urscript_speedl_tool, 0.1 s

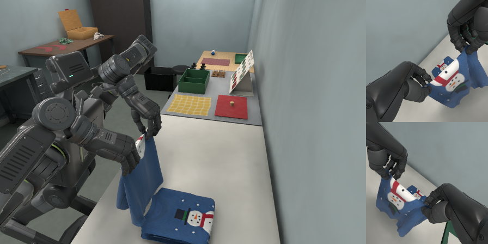R -155 413 449, 5 98 20, 100 -5 1, 0, tips 19 44 122, 19 59 126, 3 56 125, -13 51 121, -27 53 110. L -118 413 586, 0 100 0, -90 0 43, 2, tips 14 -41 123, 25 -57 126, 3 -58 126, -13 -52 122, -28 -52 110. Base. Camera 747, 0 53 85, 100 -1 0

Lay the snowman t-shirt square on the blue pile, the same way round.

speedl(in_tool([0.006, -0.031, 0.021, 0.00, 0.00, 0.00]), a=5) # right
rq_move(255) # right
set_thumb([0.000, 0.000, 0.000]) # right
set_index([0.000, 0.000, 0.000]) # right
set_middle([0.000, 0.000, 0.000]) # right
set_ring([0.000, 0.000, 0.000]) # right
set_little([0.000, 0.000, 0.000]) # right
speedl(in_tool([0.000, 0.021, 0.020, 0.00, 0.00, 0.00]), a=5) # left
rq_move(255) # left
set_thumb([0.000, 0.000, 0.000]) # left
set_index([0.000, 0.000, 0.000]) # left
set_middle([0.000, 0.000, 0.000]) # left
set_ring([0.000, 0.000, 0.000]) # left
set_little([0.000, 0.000, 0.000]) # left
set_base([0.000, 0.000, 0.00])
